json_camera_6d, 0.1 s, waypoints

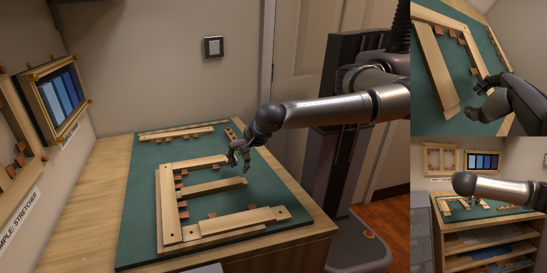R 101 89 665, 10 90 43, -58 -30 76, 32, tips 13 19 104, 19 64 105, 5 64 105, -8 34 55. Base. Camera 449, -8 -88 -46
{"arm": {"position": [0.101, 0.089, 0.665], "rotation": [-0.807, 0.328, -0.491, -0.581, -0.297, 0.757], "gripper": 0.032, "thumb": [0.013, 0.019, 0.104], "index": [0.019, 0.064, 0.105], "middle": [0.005, 0.064, 0.105], "ring": [-0.008, 0.034, 0.055]}, "base": [0.000, 0.000, 0.000]}

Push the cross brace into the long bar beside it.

{"arm": {"position": [0.103, 0.103, 0.660], "rotation": [-0.792, 0.333, -0.512, -0.602, -0.281, 0.748], "gripper": 0.044, "thumb": [0.013, 0.011, 0.105], "index": [0.019, 0.066, 0.105], "middle": [0.005, 0.067, 0.105], "ring": [-0.008, 0.033, 0.056]}, "base": [0.000, 0.000, 0.000]}
